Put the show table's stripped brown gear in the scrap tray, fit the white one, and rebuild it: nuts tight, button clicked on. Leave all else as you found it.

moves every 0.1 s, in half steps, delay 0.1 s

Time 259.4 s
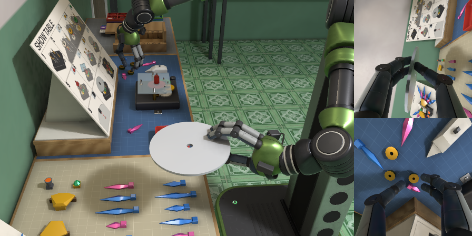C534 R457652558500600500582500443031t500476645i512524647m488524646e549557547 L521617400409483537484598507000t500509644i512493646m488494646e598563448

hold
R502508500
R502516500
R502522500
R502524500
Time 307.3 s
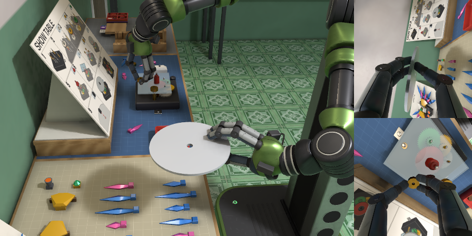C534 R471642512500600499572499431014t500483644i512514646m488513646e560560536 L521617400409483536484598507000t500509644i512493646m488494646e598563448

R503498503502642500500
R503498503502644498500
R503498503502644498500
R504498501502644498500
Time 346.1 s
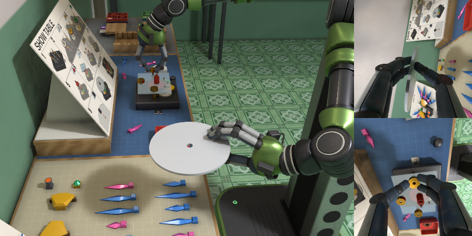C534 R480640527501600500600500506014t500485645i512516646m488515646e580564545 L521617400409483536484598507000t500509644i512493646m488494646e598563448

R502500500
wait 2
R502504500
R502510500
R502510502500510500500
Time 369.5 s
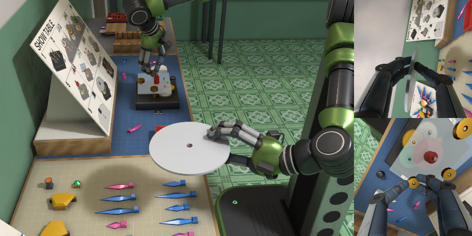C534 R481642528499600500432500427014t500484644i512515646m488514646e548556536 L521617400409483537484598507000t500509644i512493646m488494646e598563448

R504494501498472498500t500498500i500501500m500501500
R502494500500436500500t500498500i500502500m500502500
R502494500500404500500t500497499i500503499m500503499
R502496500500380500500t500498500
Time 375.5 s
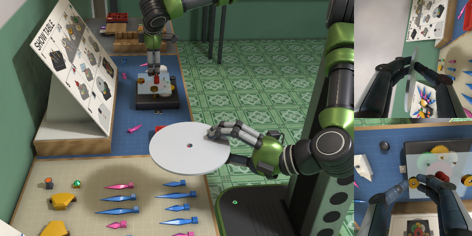C534 R481642528499600499505499400014t500483645i512515646m488515646e560561538 L521617400409483536484598507000t500509644i512493646m488494646e598563448

R504496501502584498500t500522490i500484494m500482492
R504496501500558498500
R504496501500534500500t500521490
hold
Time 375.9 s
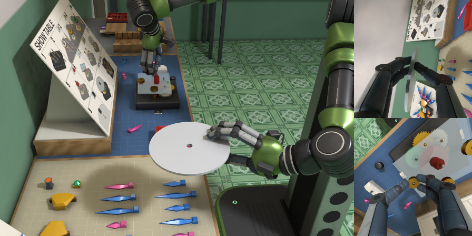C534 R481642528500600500455500411014t500484645i512515646m488515646e551558536 L521617400409483536484598507000t500509644i512493646m488494646e598563448

R504496501500506500500
hold
hold
Rt500511496i500492497m500491497
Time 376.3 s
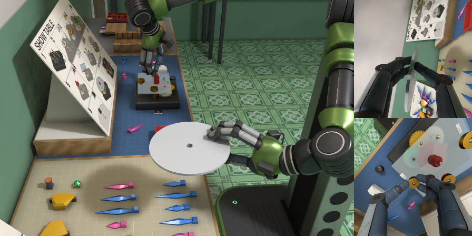C534 R481642528500600500449500414014t500484644i512515646m488515646e551557536 L521617400409483536484598507000t500509644i512493646m488494646e598563448

Rt500500501i500499500m500499500
Rt500498500i500501500m500501500
R502498500t500498500i500503500m500502500
Rt500497499i500504499m500503499
Rt500494500i500507500m500506499
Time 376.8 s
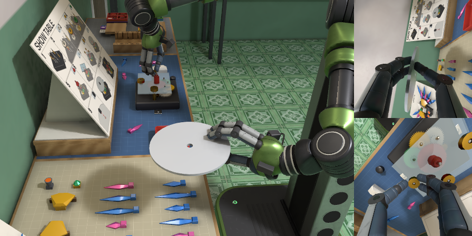C534 R481642528500600500449500414019t500481645i512517647m488518647e551557536 L522617400409483536484598507000t500509644i512493646m488494646e598563448

Rt500494500m500506499
Rt500496500m500504500
Rt500499500
hold
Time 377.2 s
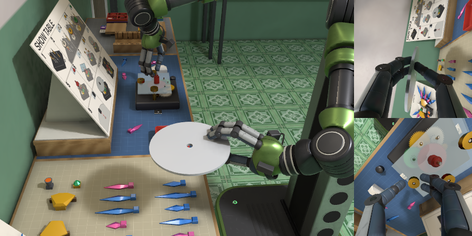C534 R481642528500600500449500414031t500475645i512524646m488524646e550557536 L521617400409483537484598507000t500509644i512493646m488494646e598563448

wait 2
R502484502500498500500t500498500i500501500m500501500
R503470503500492500500
R506462508500480500500i500501500
R513468513500466500500i500501500
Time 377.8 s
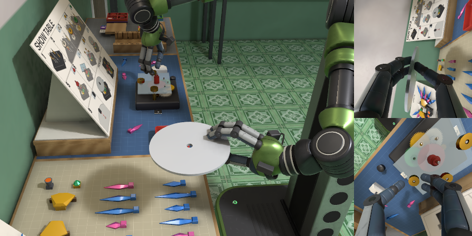C534 R481639528500600500451500413033t500474645i512524647m488525646e551558536 L521617400409483537484598507000t500509644i512493646m488494646e598563448

R521478523500458500500
R528486531500454500500
R533492536500452500500
R534496539500452500500
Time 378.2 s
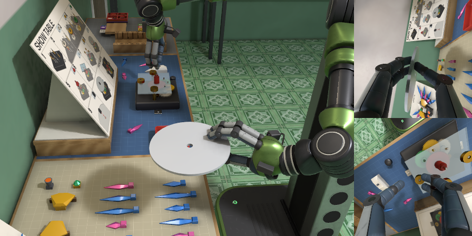C534 R484635531500600500470500405034t500474645i512525647m488525646e559560539 L521617400409483537484598507000t500509644i512493646m488494646e598563448

R534498541502452500500
R534500541502452500500
R536500541502452500500
R536502539500452500500
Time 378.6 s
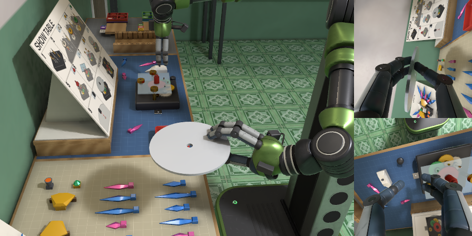C534 R490635538500600500501500400034t500474645i512525647m488525646e570563542 L521617400409483537484598507000t500509644i512493646m488494646e598563448

R534508539500454502500
R531518534500454502500
R526528529500452502500
R521536523500452500500
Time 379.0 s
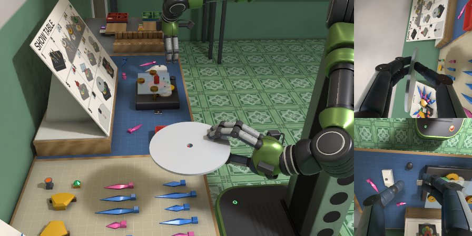C534 R495637544500600500528500404034t500474645i512525647m488525646e581564546 L522617400409483537484598507000t500509644i512493646m488494646e598563448

R515540516500452500500
R510540510500452500500
R507536506500452502500
R505530503500452502500
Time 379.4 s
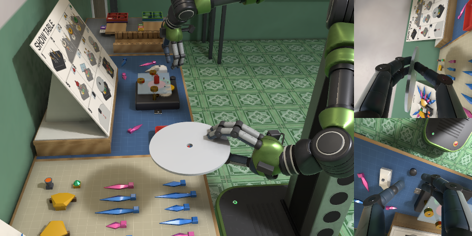C534 R497644547501600500553499415034t500474645i512525647m488525646e587564547 L521617400409483537484598507000t500509644i512493646m488494646e598563448

R503526503500454502500
R503522503500454502500
R503522503500458502500
R502520500500464502500
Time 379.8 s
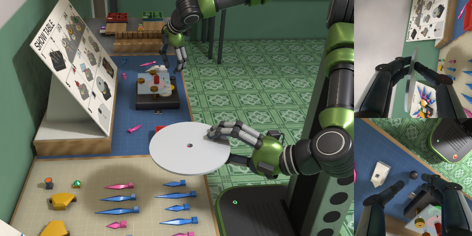C534 R497648547501600500574499433034t500474645i512525647m488525646e590564547 L521617400409483537484598507000t500509644i512493646m488494646e598563448

R502514500
hold
R502502500500496500500
hold
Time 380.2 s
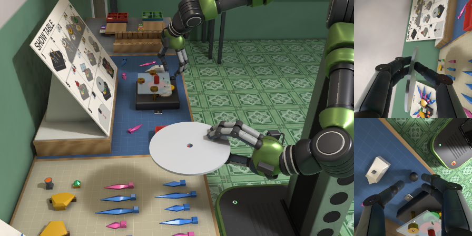C534 R497651547500600500582500443034t500474645i512525647m488525646e592564547 L521617400409483537484598507000t500509644i512493646m488494646e598563448

hold
hold
R502510500
R502520500
R502528500
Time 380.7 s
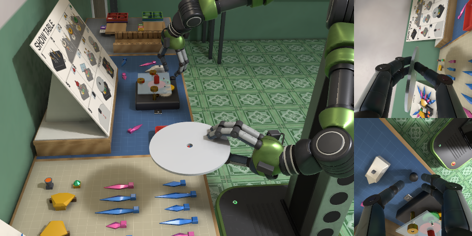C534 R497651547500600500582500443034t500474645i512525647m488525646e592564547 L521617400409483537484598507000t500509644i512493646m488494646e598563448

R502528502
R502524502
R502518500
R502510500
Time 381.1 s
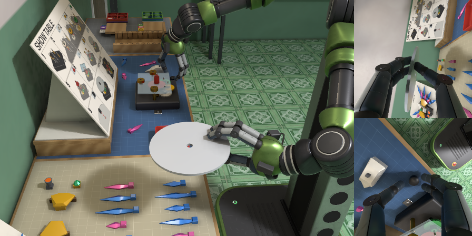C534 R497655547500600500582500443034t500474645i512525647m488525646e590564547 L521617400409483536484598507000t500509644i512493646m488494646e598563448

hold
hold
Rt500503500i500496500m500496500
Rt500504500i500495500m500495500
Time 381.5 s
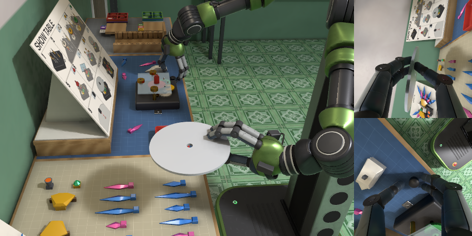C534 R497657547500600500582500443034t500474645i512525647m488525646e589564547 L521617400409483537484598507000t500509644i512493646m488494646e598563448

Ri500495500
Rt500504500i500495500m500495500
Rt500504500i500495500m500495500
Ri500495500m500495500
